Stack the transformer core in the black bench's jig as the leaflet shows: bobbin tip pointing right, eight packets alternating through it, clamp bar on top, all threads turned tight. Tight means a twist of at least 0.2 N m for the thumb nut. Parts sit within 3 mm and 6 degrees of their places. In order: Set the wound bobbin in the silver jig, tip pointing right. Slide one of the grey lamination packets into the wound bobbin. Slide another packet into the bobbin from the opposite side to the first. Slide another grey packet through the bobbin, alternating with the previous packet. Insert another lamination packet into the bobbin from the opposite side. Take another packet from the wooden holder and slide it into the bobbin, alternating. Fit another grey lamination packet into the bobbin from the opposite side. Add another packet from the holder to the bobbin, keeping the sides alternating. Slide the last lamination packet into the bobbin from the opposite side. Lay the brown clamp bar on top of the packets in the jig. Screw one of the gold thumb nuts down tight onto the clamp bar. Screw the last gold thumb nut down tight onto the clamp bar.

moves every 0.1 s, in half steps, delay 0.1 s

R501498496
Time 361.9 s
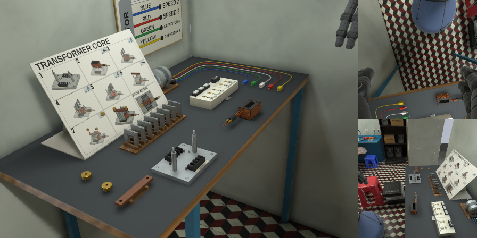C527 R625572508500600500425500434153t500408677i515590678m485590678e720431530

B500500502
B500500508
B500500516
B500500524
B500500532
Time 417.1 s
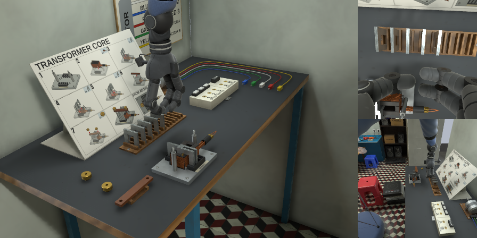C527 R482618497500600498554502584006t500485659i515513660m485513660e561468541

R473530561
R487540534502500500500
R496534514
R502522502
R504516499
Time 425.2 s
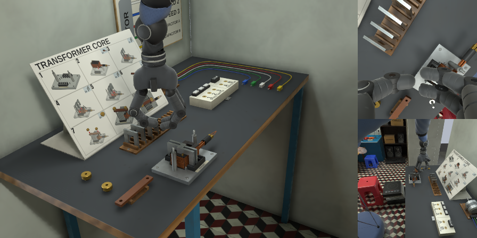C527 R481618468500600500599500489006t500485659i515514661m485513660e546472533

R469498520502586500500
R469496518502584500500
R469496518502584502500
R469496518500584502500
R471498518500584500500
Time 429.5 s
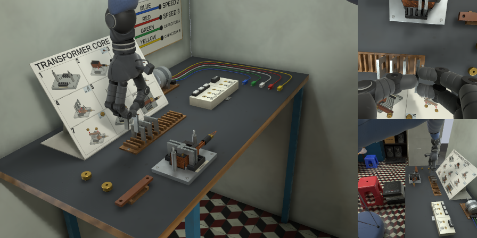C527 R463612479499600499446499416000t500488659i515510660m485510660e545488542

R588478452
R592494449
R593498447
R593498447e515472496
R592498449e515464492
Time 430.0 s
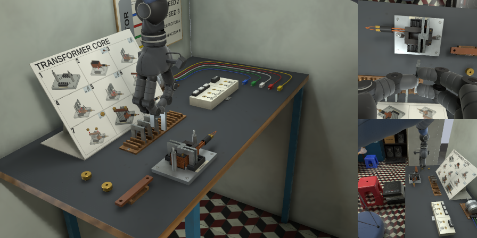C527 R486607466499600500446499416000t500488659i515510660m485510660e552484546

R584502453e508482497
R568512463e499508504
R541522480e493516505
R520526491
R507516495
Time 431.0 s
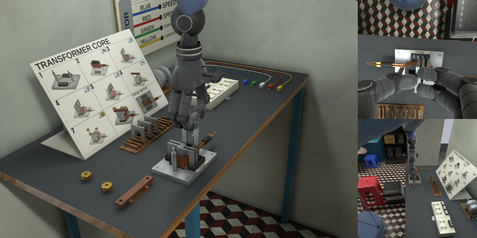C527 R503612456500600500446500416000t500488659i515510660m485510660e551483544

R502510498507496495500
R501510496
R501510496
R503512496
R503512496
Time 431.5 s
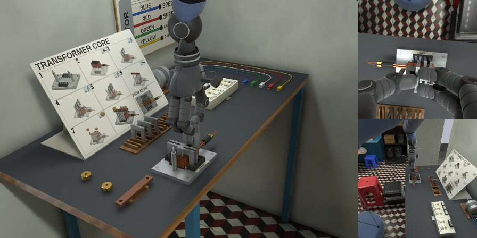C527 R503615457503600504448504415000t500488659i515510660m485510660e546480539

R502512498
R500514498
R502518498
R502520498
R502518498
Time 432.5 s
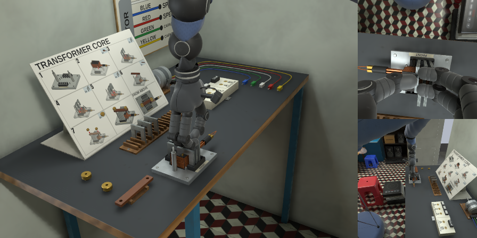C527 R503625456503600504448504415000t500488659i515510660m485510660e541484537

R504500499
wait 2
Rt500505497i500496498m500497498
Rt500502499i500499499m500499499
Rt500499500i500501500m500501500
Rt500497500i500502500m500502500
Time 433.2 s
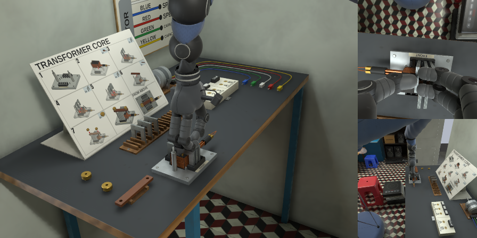C527 R503626456503600503448504415000t500488659i515510660m485510660e541485537

Rt500496500i500503500m500503500
Rt500497500m500503500
Rt500499500
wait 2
R502494498
R502490498
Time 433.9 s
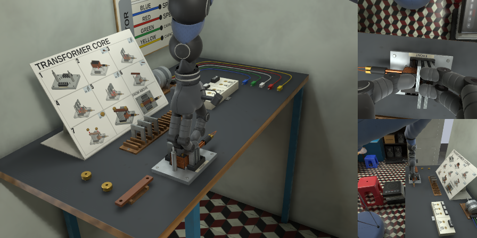C527 R503626456503600503448504415006t500485659i515513660m485513660e541485537

R500474500
R495460503
R473460522500500502500
R445474545
R424488562498502502500
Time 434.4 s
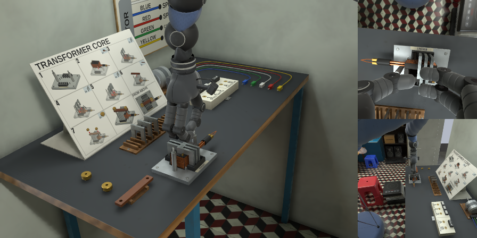C527 R499619460502600503448504415006t500485659i515513660m485513660e545483539

R414496566
R413498568
R415496569500500502500
R415496569499502504500
R420500567499502504500
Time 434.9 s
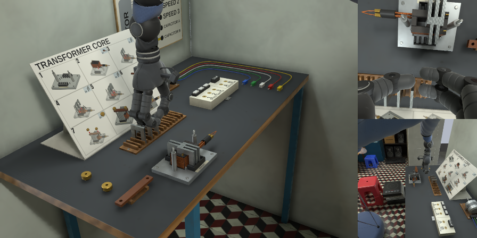C527 R476618478502600500447501415006t500485659i515513660m485513660e548487544

R433518555499502504500
R454536538
R477538519
R493530505
R502520498
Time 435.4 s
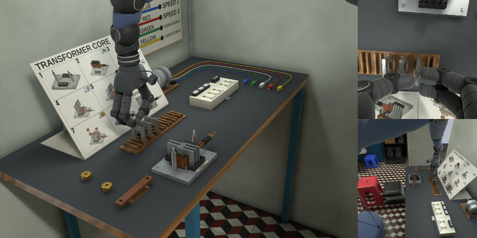C527 R462625488501600500446500416006t500485659i515513660m485513660e545491544

R504514499
R504506499
hold
hold
Rt500505500i500496500m500496500
Rt500506500i500495500m500495500
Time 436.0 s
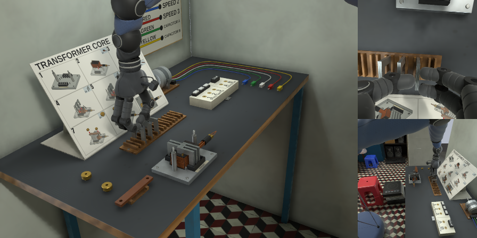C527 R463628488500600500446500416006t500485659i515513660m485513660e544493544

Ri500495500m500495500
Rt500500499i500500499m500499499
Rt500502497i500498498m500498498
hold
R502496498t500504498i500497499m500497499
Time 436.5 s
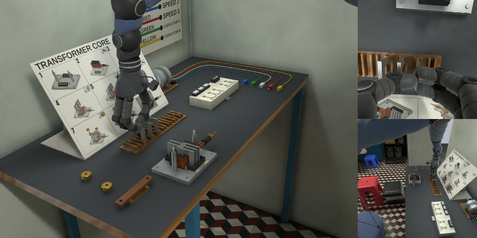C527 R463628488500600500446500416000t500488659i515510660m485510660e544493544

R502492498m500497499
R502488498t500505498
R502474498t500505497i500496498m500496498
R504456499
R507432497t500506496i500495497m500495497
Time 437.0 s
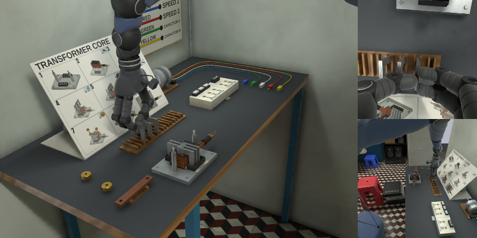C527 R463625488500600500446500416000t500489659i515510660m485510660e545491544

R514418490
R534420475
R554432459
R573458446
R584480439
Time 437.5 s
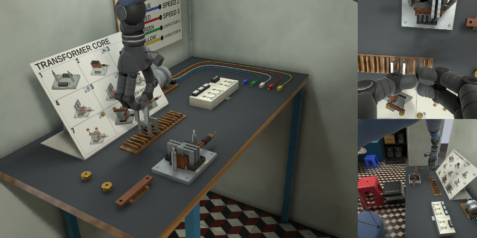C527 R471607482499600500446499416000t500489659i515510660m485510660e553484546

R588494436
R586498438
R579504443
R566512451
R541522470
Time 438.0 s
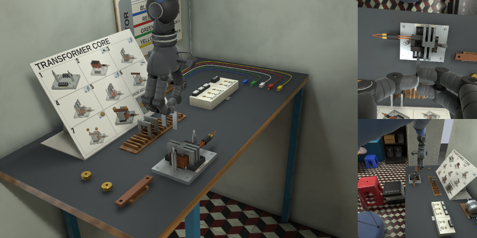C527 R490607468499600500446500416000t500489659i515510660m485510660e555483547

R518526488
R507516497
R502504498498500500500
hold
hold
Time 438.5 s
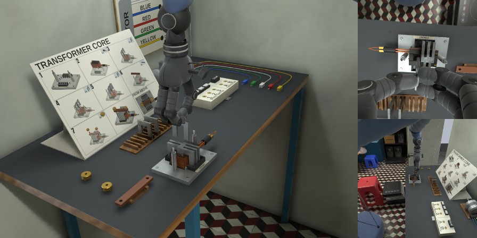C527 R495612464500600500446500416000t500489659i515510660m485510660e553485547

R502502498
R502510498502500498500
R503512496503500496500
R501510494
R501510496
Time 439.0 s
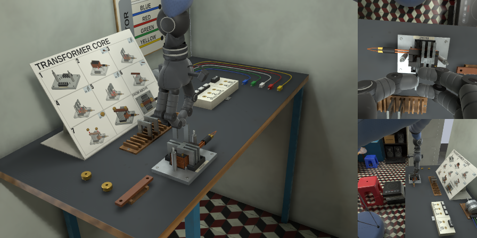C527 R495614464502600501446502416000t500489659i515510660m485510660e550485545

R503510496
R503510496
R502512498
R502516498
R502520498
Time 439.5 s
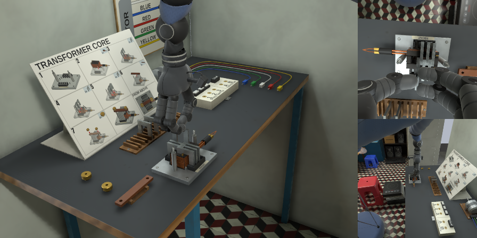C527 R495617463502600501446501416000t500489659i515510660m485510660e548486544

R502518498
R502516500
R504514499
R504514499
R502512498
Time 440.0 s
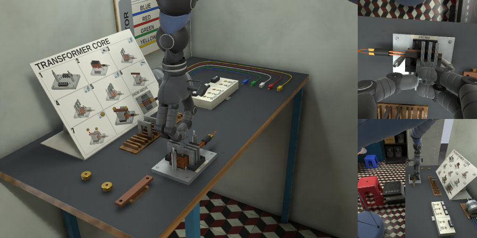C527 R495623463502600501446502416000t500489659i515510660m485510660e546488544

R502510498
R502504498
hold
hold
Rt500505497i500496498m500496498
Rt500502499i500499499m500499499
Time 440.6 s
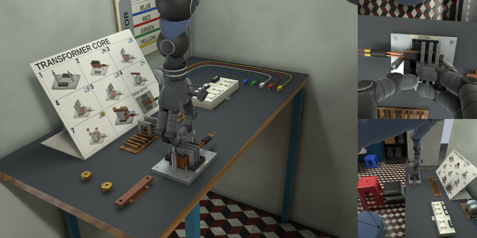C527 R495626463501600501446501416000t500489659i515510660m485510660e545490543

Rt500499500i500501500m500501500
Rt500497500i500502500m500502500
Rt500496500i500503500m500503500
Rt500497500m500503500
hold
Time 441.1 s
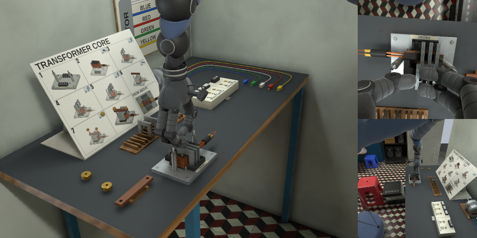C527 R495626463501600501446501416005t500485659i515513660m485513660e545490543

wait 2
R502494500
R502490500
R502478498
R500466502
R483462520
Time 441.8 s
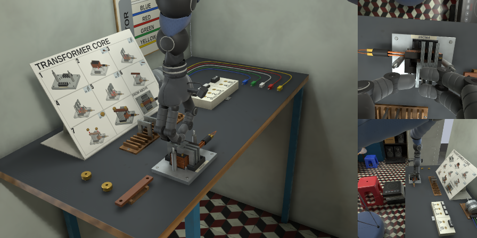C527 R495623463501600501446501416006t500485659i515513660m485513660e546489544

R466468542
R449482561
R439492572500500502500
R435498575e512512514
R437498574
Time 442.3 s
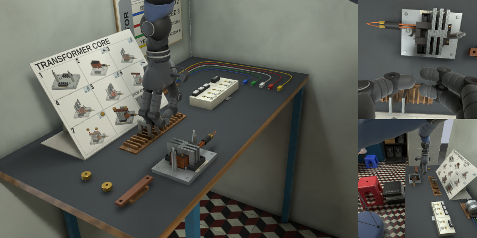C527 R482618477501600499446500416006t500485659i515513660m485513660e552490549

R439500570502500502500
R446506565
R461524549
R478536529
R492536511
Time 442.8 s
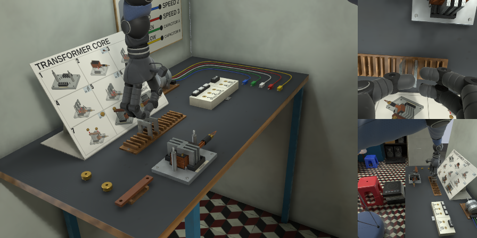C527 R469622493501600499446500416006t500485659i515513660m485513660e552493550

R500524502
R504514499
R505510497
R502504498500500502500
hold
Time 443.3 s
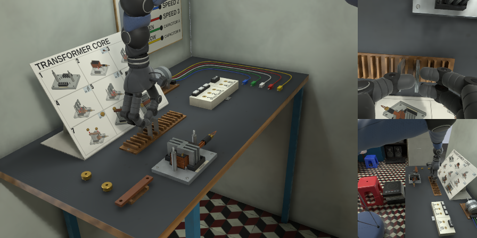C527 R468628494500600500446500416006t500485659i515513660m485513660e550496550

hold
hold
Rt500506500i500495500m500495500
hold
Ri500495500m500495500
Rt500501499i500499499m500499499
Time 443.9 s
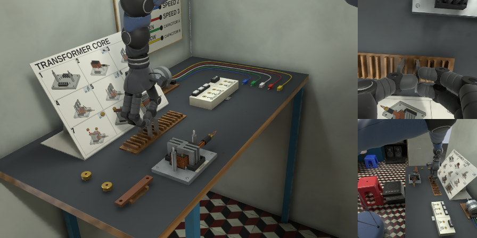C527 R468628494500600500446500416000t500489660i515510661m485510661e550496550

R502496498t500503497i500497498m500498498
R502494498t500505496i500496497m500496497
R502482498t500506496i500495497
R504466499t500507496m500495497
R505444497i500494497
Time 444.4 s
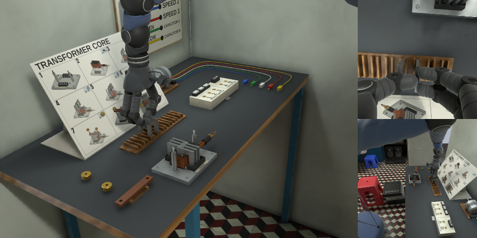C527 R468625494500600500446500416000t500489659i515510660m485510660e551495550

R509426495
R521418483
R538424463
R556444446
R570470435
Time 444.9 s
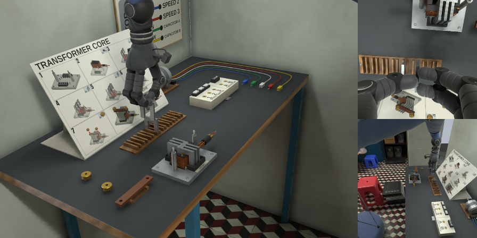C527 R473609489499600500446499416000t500489659i515510661m485510660e556488551

R577488430e506494501
R579496429e502496500
R579496427e498496498
R579498427
R575500432
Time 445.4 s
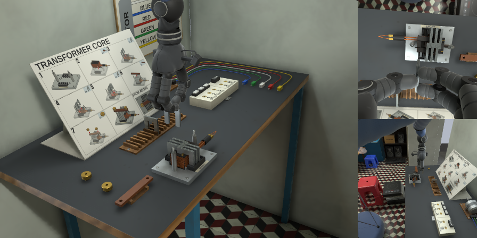C527 R495606469499600500446500416000t500489659i515510661m485510660e558484549

R565508441
R546516458
R526524477
R509522491
R502510498
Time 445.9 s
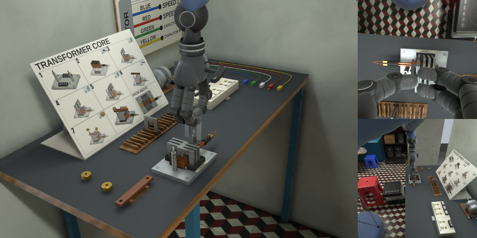C527 R505611460500600500446500416000t500489659i515510661m485510660e554483547

hold
hold
hold
hold
R502502498502500498500
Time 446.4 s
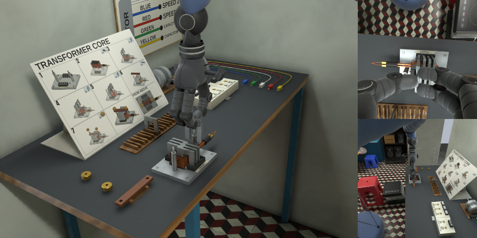C527 R505612460500600500446500416000t500489659i515510661m485510660e554484547

R503508496505500495500
R501510496
R501512496
R501512496
R503510496
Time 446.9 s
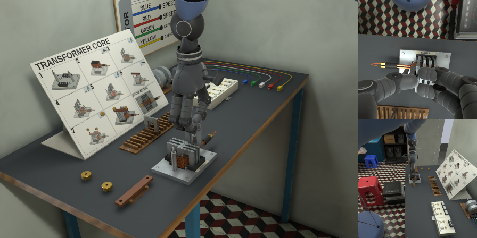C527 R504615459503600502446503416000t500489659i515510661m485510660e550483543

R503510496
R502512498
R502516498
R502518498
R502518498
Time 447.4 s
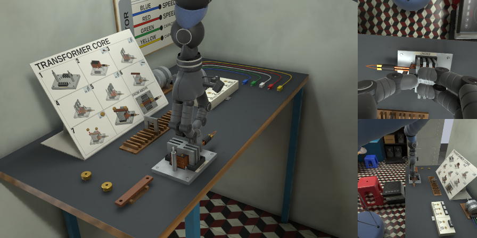C527 R504620459503600502446503416000t500489659i515510661m485510660e547485542

R502518498
R502516498
R502512498
R502510498
R504510501
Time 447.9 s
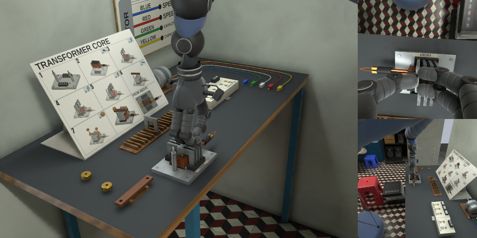C527 R504625459502600502446503416000t500489659i515510661m485510660e545487542

R502506500
R502500498
hold
hold
Rt500505496i500496497m500497498
Rt500502499i500498499m500499500
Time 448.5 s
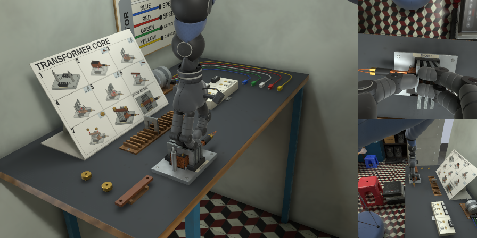C527 R504626459502600502446503416000t500489659i515510660m485510660e545487542

Rt500499500i500501500m500501500
Rt500498500i500502500m500502500
Rt500496500i500504500m500504500
Ri500503500m500503500
hold
Rt500500499
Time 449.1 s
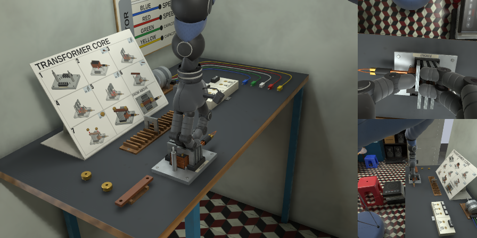C527 R504626459502600502446503416006t500485659i515513661m485514660e545487542

Rt500500499
R502494498
R502490498
R502476500
R499464504
R484462524
R465470545
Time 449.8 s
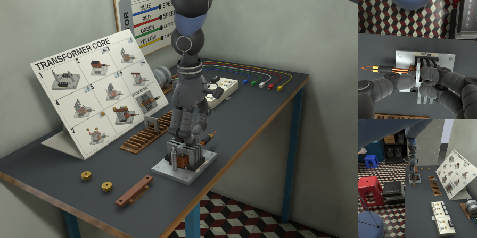C527 R504621460502600502446503416006t500485659i515513661m485514660e549486544

R450484566500500502500
R442494577500500502500
R440498580
R440498580
R440498578502500502500
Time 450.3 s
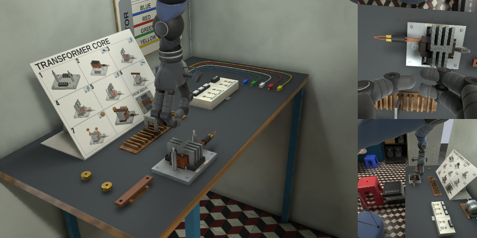C527 R491618476502600500446501416006t500485659i515513661m485514660e555491551

R440498578501500504500e512510512
R440500578e507508509
R442506577502500502500e497510504
R458522555500500502500e493520505
R477538531
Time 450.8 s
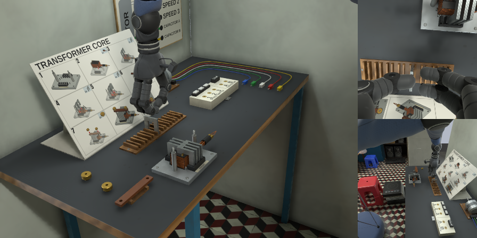C527 R473619499501600499446500416006t500485659i515513661m485514660e558494554

R492536513
R501526504
R502514498
R502512498
R502506498
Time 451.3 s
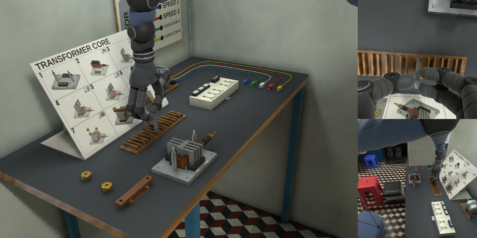C527 R471627502500600499446500416006t500485659i515513661m485514660e556498555

hold
hold
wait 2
Rt500505500i500494500m500495500
hold
Rt500505500m500495500
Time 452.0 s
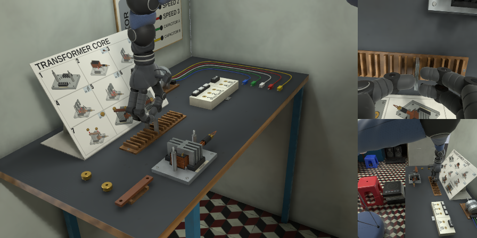C527 R471628502500600500446500416002t500487659i515511661m485512660e556499555

Rt500500499i500499499m500500499
Rt500502498i500497498m500499499
Rm500498498
R502496498t500504498m500497499
R502492498
R502480498t500505497i500496498
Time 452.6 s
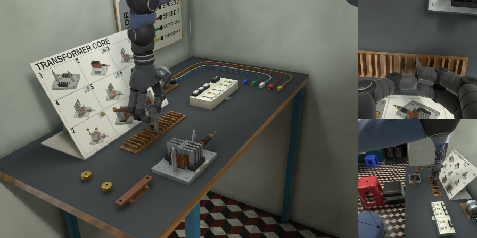C527 R471628501500600500446500416000t500488659i515509660m485510660e556499555

R504464499m500496498
R507442497
R507420491t500506496i500495497m500495497
R520414475
R537426451
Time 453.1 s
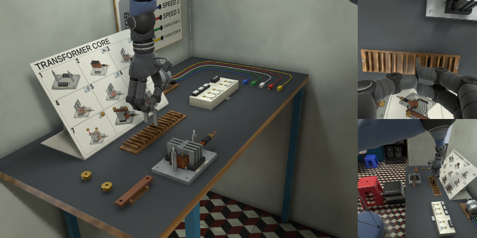C527 R472617501500600499446499416000t500488659i515509661m485509660e559493555

R552448431e509474493
R561474416e499484492
R567492411e491494493
R568498409e485498492
R565500412498500500500e483498490
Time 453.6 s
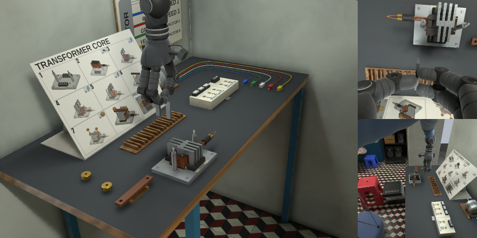C527 R485607483499600500446500416000t500488659i515509660m485509660e561486552

R558506421
R542514445
R522524471
R510524489
R505512497
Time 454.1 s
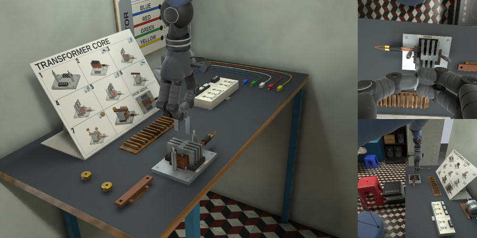C527 R496610467499600500446500416000t500488659i515509660m485509660e556484548

hold
hold
hold
R502502498500500498500
R502508498501500496500
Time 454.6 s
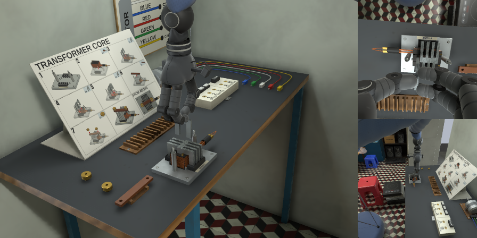C527 R497612466500600499446499416000t500488659i515509660m485509660e555486549

R502512498
R500512498
R501510496
R501510496
R501510496
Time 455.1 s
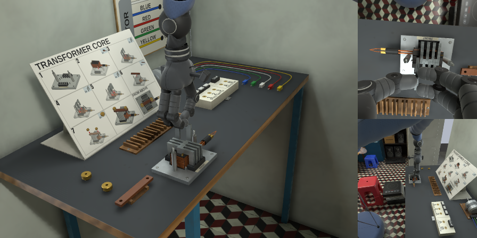C527 R497615466502600500446501416000t500488659i515509660m485509660e553486547

R502512498
R502514498
R504518499
R502518498
R502518498
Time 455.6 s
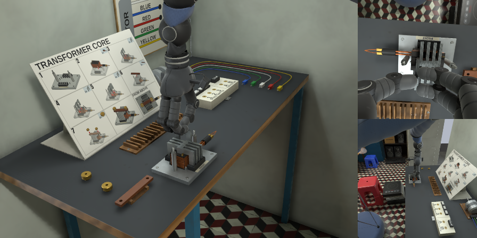C527 R496621466502600500446501416000t500488659i515509660m485509660e550489547

R502514498
R502512498
R502510498
R502510498
R502506500
